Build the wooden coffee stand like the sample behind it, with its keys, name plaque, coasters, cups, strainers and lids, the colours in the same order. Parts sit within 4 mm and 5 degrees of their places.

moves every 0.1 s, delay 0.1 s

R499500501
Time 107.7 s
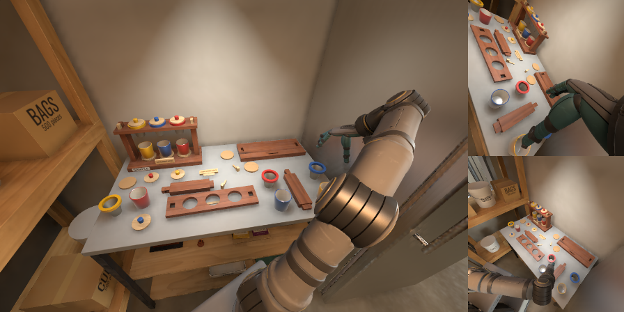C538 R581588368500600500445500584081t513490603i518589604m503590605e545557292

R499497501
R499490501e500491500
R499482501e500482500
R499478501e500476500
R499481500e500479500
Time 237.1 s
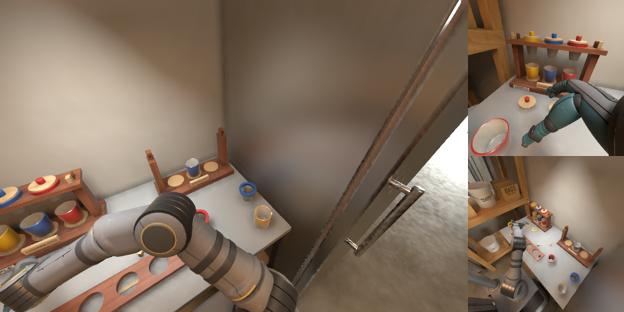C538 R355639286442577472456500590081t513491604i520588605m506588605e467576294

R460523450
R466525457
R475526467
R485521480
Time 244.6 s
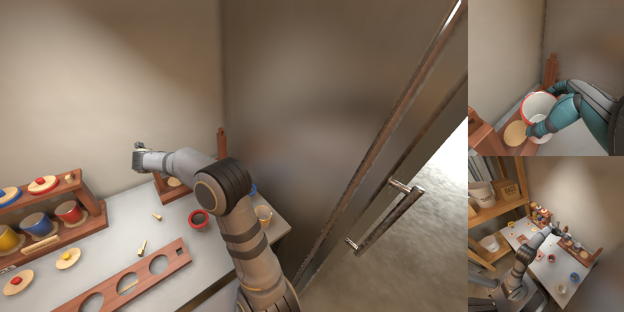C538 R440620398465579550582500558064t513502605i521579606m505577605e495563310

R542503555502511501500
R542507556502511501500t500513500i499491500
R541511555502512501500
R538517554502512501500
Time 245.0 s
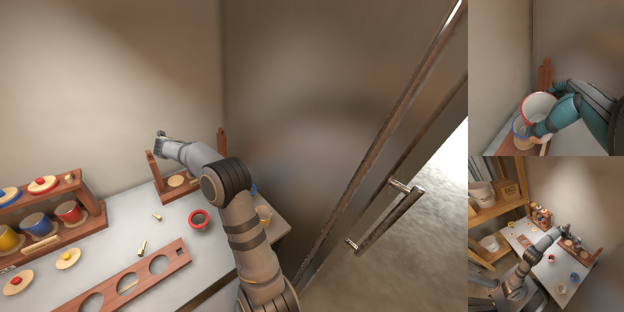C538 R454622416470578556588500547063t513502605i520579605m505577605e495569318

R535523551502513500500
R531529545501512500500
R526533538501511500500
R520538530501508500500
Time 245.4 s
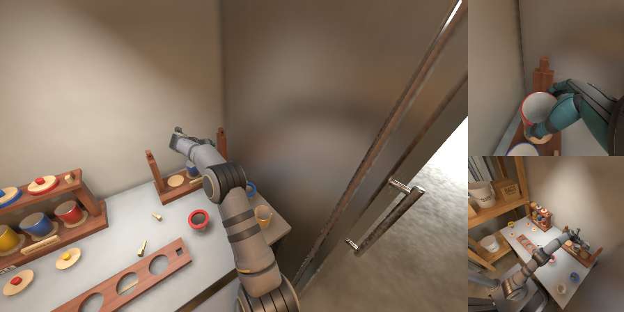C538 R464630432478577560594500535063t513502605i520578605m505577605e493582328

R514542523
R509542514
R505537508
R503524503
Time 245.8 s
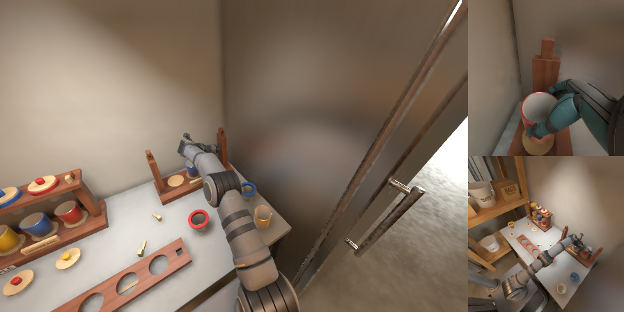C539 R467645436480577561595499532063t513502605i520578605m505577605e491594331

R501512501
hold
hold
hold
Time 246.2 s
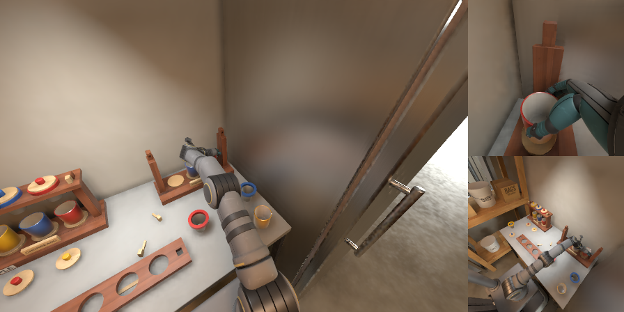C538 R468647438481577561595499531063t513502605i520578605m505577605e491595333

hold
hold
hold
R500499499
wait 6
R501503500
R501507500
R501509500
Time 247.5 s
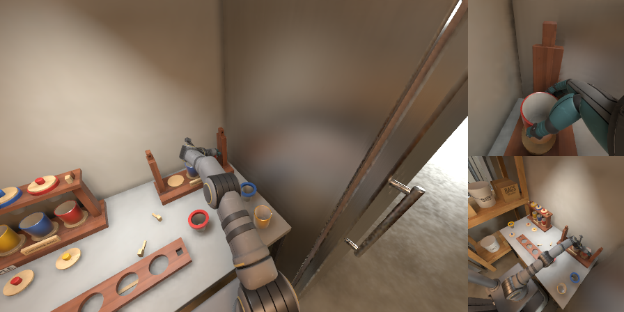C538 R468648438481577561595500531063t513502605i520578605m505577605e491595333

R500509500
R500507500
R500506500
R500504500
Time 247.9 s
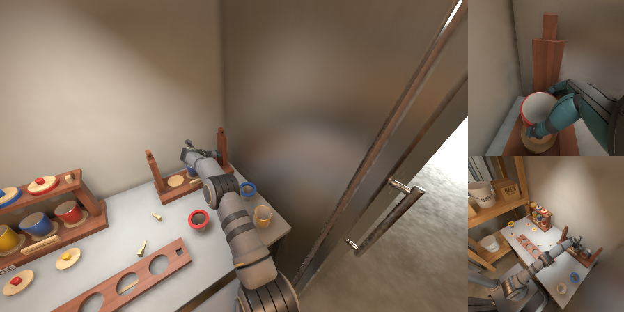C538 R468651438481577561595499531063t513502605i520578605m505577605e491597334

hold
R501501500
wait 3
Rt500506501i500495501m500497500
Rt499500500i500501500m500500501
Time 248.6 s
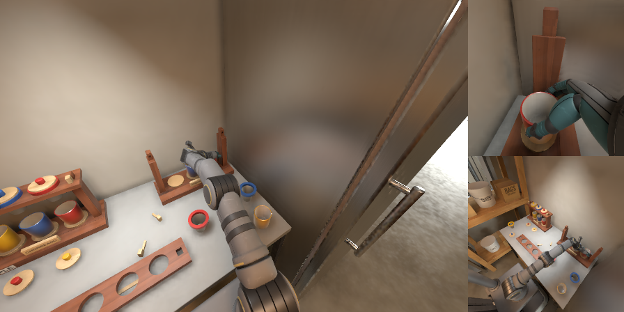C538 R468652438481577561595499531067t513500605i520580605m505578606e491597334

Rt500499500m500501500
Rt500499500i500502500m500502500
Rt500498500i500502500m500502499
Rt500498500i500503500m500503500
Rt500492499i500504500m500509500
Rt500492498
Ri500503500
Rt500498499i500503499
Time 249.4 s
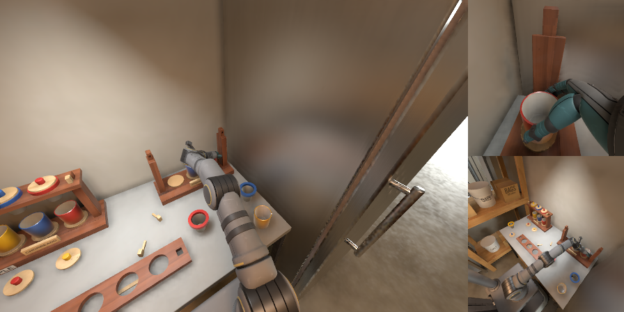C538 R468652438481577561595499531081t513492604i520585605m505587606e491597334

hold
Ri500502500
Rt500499500
R500500500
hold
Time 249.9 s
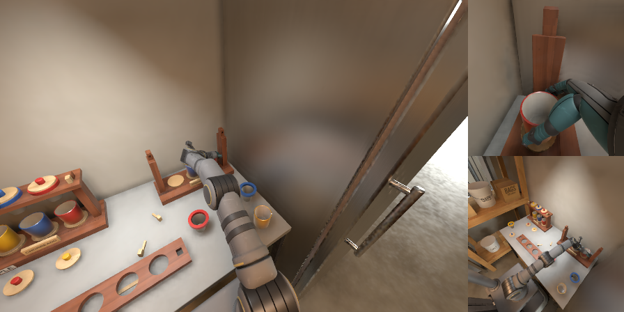C538 R468652438481577561595499531081t513491603i520588605m505588606e491597334

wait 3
R500495500
R500487500
R502480498
R504477495500501500500
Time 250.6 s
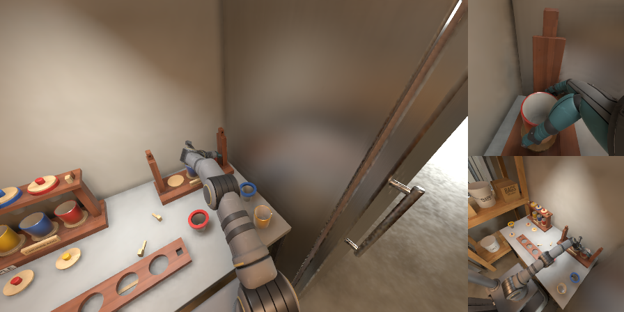C538 R468650438481576561595500531081t513490603i520588605m505588606e491595333

R508480488500503500500
R513485479500506500500
R519491469500509500500
R526496460501512500500
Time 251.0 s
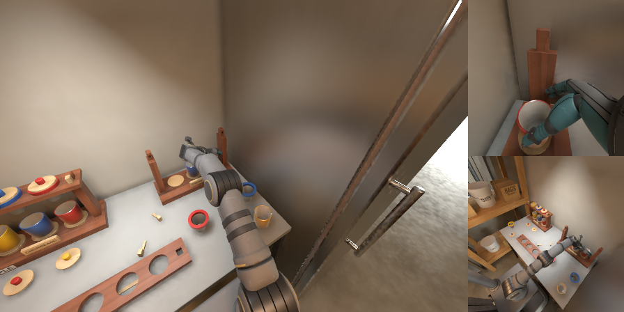C538 R471644434483576562596500527081t513490603i520588605m505588606e493586330

R533498453501515500500
R538500448502517500500
R542501446502518500500
R543502446502519500500
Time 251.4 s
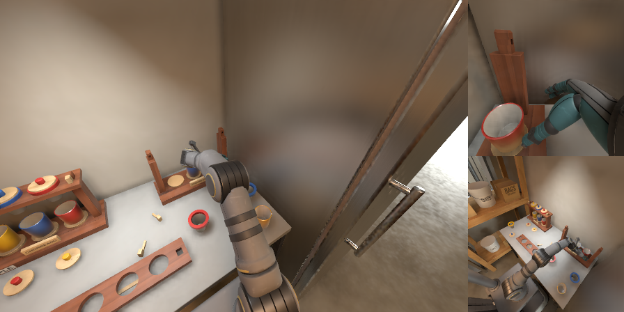C538 R481643419493575566599499511081t513490603i520588605m505588606e497573323

R544503446502519500500
R545503447502520500500
R545504448501520500500
R545504448499520500500
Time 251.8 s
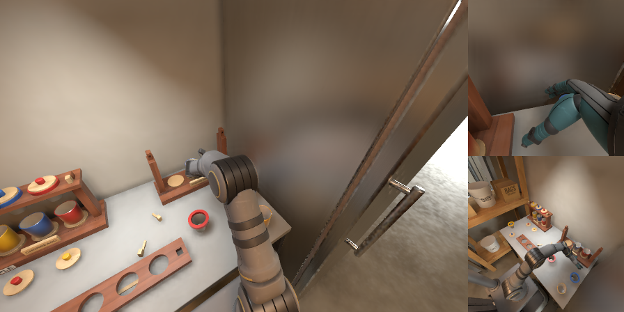C538 R496644401507573568600500491081t513490603i520588605m505588606e500565315

R545505448498519500500
R545505447497519500500
R543506447497519501500
R542506446497519501500
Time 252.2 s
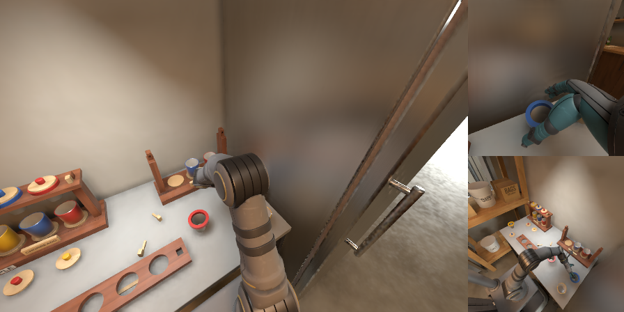C538 R510645384520574564595500470081t513490603i520588605m505588606e504559309

R540507446497518501500
R538507446497517501500
R533509452498515501500
R526511461498513500500
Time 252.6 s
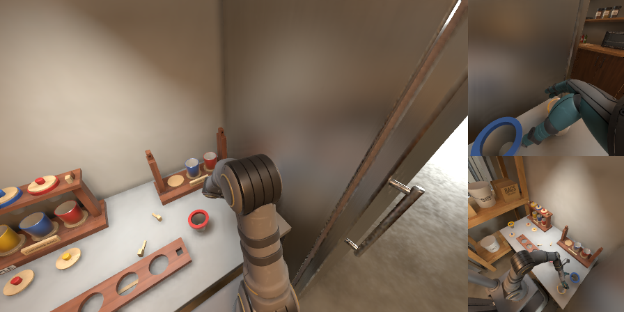C538 R523647366531576557588500452081t513490603i520588605m505588606e507555302

R517510474499509500500
hold
hold
hold
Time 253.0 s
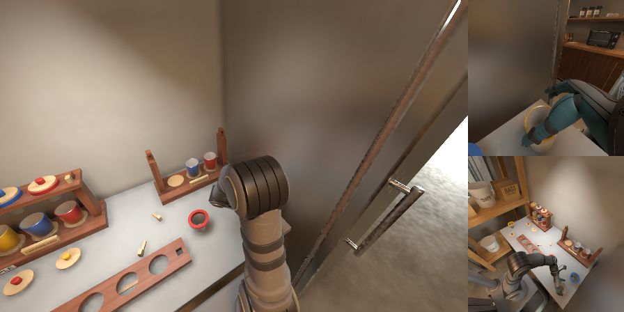C538 R529650358536576553583500444081t513490603i520588605m505588606e508555301

hold
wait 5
R500501501
hold
hold
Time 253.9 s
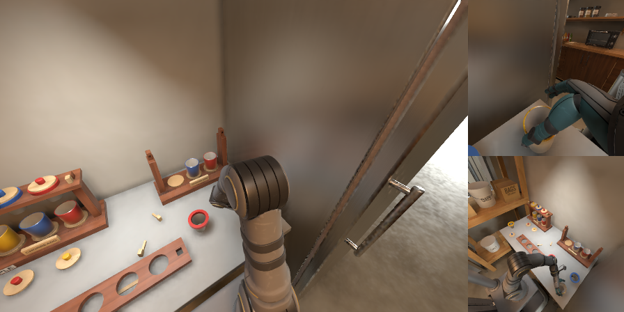C538 R529651358536576553583500444081t513490603i520588605m505588606e508555302

hold
R499507500
R499514500
R499519500
R499520500
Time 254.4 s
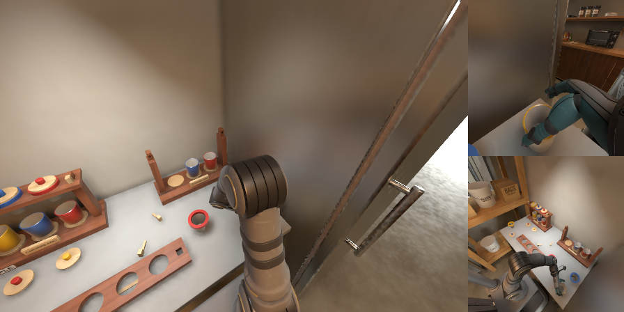C538 R529653358536576553583500444081t513490603i520588605m505588606e507557304

R499518499
R499515500
R499512500
R500509500
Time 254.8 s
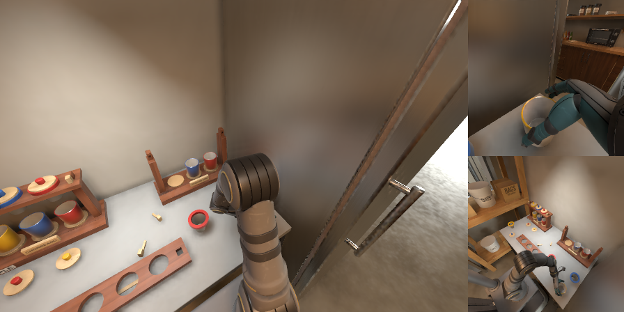C538 R528659357536576553583500444081t513490603i520588605m505588606e505559308

R500506500
R500504500
hold
R500501501
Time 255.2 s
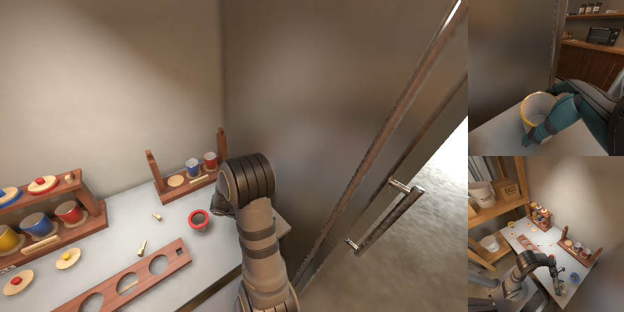C538 R528661357536576553583500444081t513490603i520588605m505588606e505560310

hold
Rt500510501i500493501m500495500
Rt500515501i500487501m500490500
Rt500515501i500487501m500489500
Rt500510500i500490500m500489500
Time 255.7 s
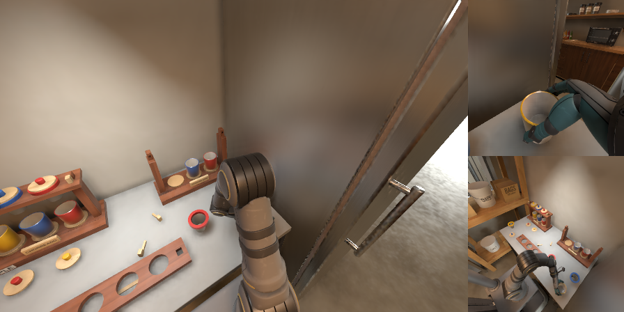C538 R528661357536576553583500444068t513500605i520579606m505582606e505560310

Rt500503500i499500500m500501500
Rt501509501i499497501m501500500
Rt501517501i499494501m500497500
Rt501517500i499491501m500494499
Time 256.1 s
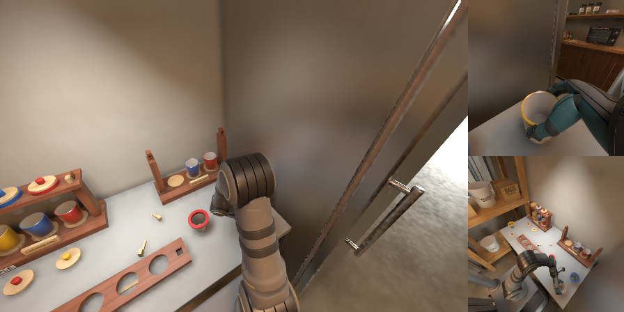C538 R528661357536577553583500444065t513502604i520580606m505579606e505560310

Rt501516499i499489500m500492499
hold
hold
hold
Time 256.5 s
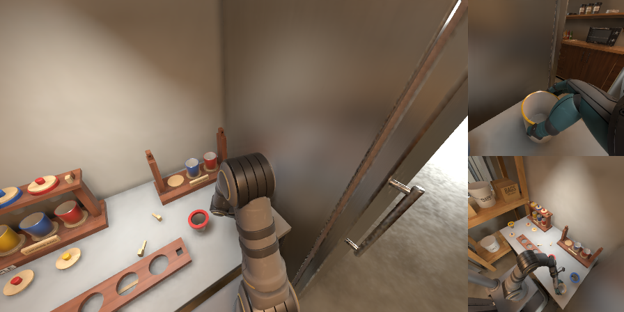C538 R528661357536577553583500444063t513503604i520579605m505578605e505560310

hold
R499490501500497500500
R495481502500494500500
R481475506500487500500
R466475510500482500500
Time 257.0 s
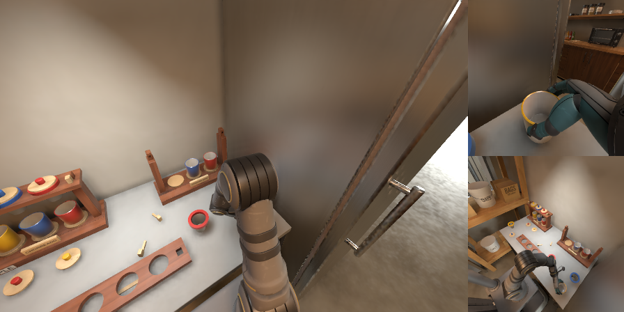C538 R526657358533577555586500449063t513503604i520579605m505578605e506557306

R452477516500477500500
R444480519500475500500
R439484522500474500500
R438486523500474500500
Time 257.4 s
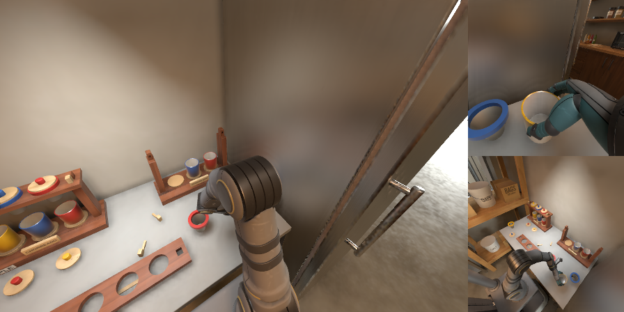C538 R509650364517577562596500473063t513503604i520579605m505578605e504555301

R438488525501475500500
R439489526501475500500
R440489527501474500500
R441490528500474500500
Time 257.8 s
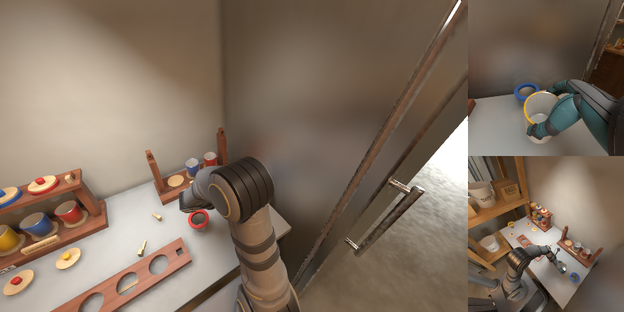C538 R489647373500576565600500501062t513504604i520578605m505578605e501556301

R443490529500474500500
R443491530500474500500t501516500i500493501
R444491532500474500500
R445491533500474501500
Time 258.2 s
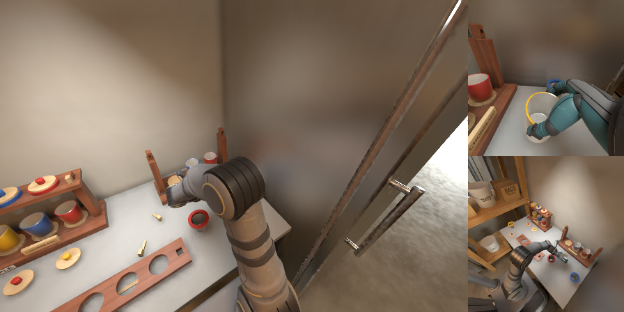C538 R469644382481577562595499530062t513504604i520577605m505578605e498559304

R446492534500474501500
R447493535500474501500
R448495536500474500500
R448496537500474500500
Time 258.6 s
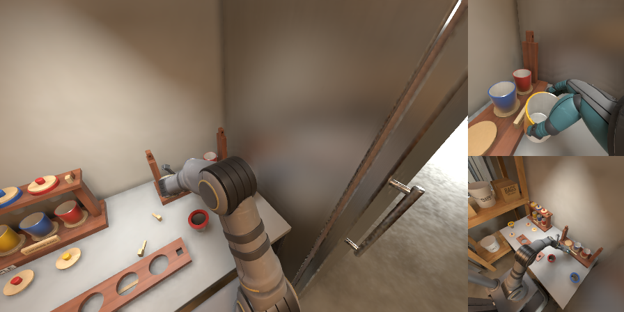C538 R451642393464577553583500556062t513504605i520577605m505578605e495562309

R449498537500474500500
R450500538500474500500
R454505536501475501500
R460510534501476501500
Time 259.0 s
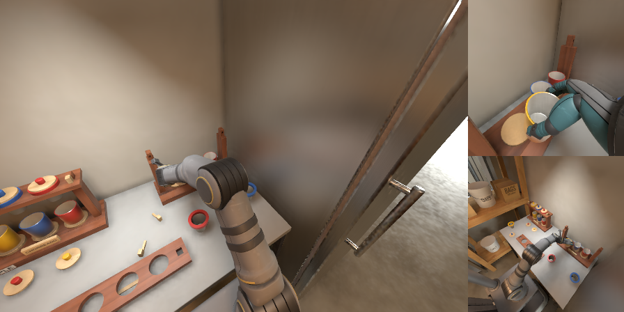C538 R434642404451577541564500577062t513504605i521577605m505578605e493570317

R471516525501480501500
R482518517500484500500
R492514508
R498508504
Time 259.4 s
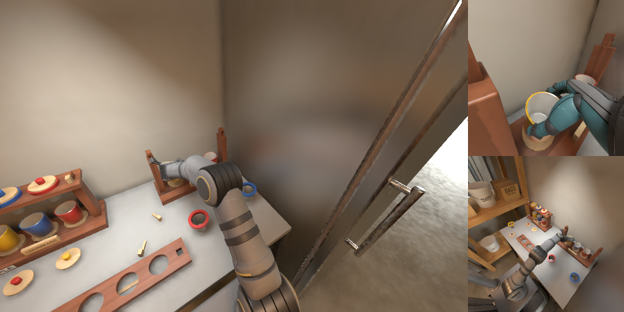C538 R426647411444577530547500588062t513504605i521577605m505578605e491577323

R500503501500498501500
hold
hold
hold
